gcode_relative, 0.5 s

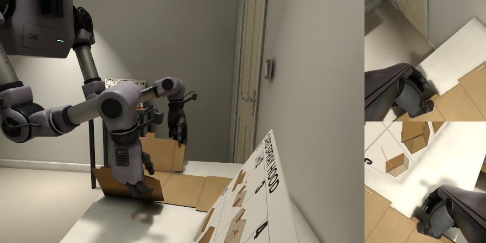R 496 -180 104, 13 75 -65, 4 -66 -75, 28, tips 15 25 124, 22 68 125, 5 68 126, -11 40 66, -27 37 60. L 496 182 106, 13 -74 -66, -5 -67 74, 28, tips 15 -26 124, 22 -68 125, 5 -69 125, -11 -40 66, -27 -37 60. Base. Camera 707 -772 385, -21 96 -20, 98 22 3

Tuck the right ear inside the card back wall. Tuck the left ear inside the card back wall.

T1 G91 G1 X4.1 Y15.4 Z-12.6 A0.0 B0.0 C0.0 S11.2
T1 M100 (thumb) 0.1 8.3 -0.5
T1 M100 (index) -0.3 -9.3 -0.1
T1 M100 (middle) 0.0 -11.3 -0.1
T2 G91 G1 X4.0 Y-13.6 Z-12.5 A0.0 B0.0 C0.0 S15.8
T2 M100 (thumb) 0.0 -5.5 -0.1
T2 M100 (index) -0.3 6.8 0.1
T2 M100 (middle) 0.0 6.9 0.2
